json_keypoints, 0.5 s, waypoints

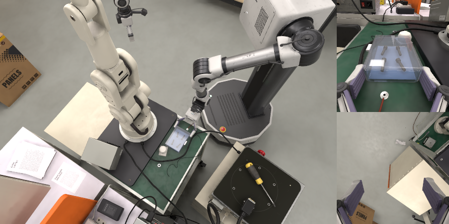R 680 -249 276, 0 0 -100, 0 100 0, 96. L 526 267 14, 71 68 -18, 69 -73 0, 87. Camera 645 680 1174, -5 -43 -90, -97 23 -5
{"right": {"points": [680.0, -248.5, 396.3, 679.8, -306.6, 276.4, 679.8, -190.6, 276.3]}, "left": {"points": [440.3, 185.5, 35.3, 562.8, 227.9, 13.6, 488.8, 305.8, 13.9]}}

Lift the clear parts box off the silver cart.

{"right": {"points": [680.5, -249.2, 415.0, 680.3, -307.3, 295.1, 680.3, -191.3, 295.0]}, "left": {"points": [441.1, 185.4, 53.1, 557.7, 233.9, 31.3, 495.8, 299.3, 31.5]}}
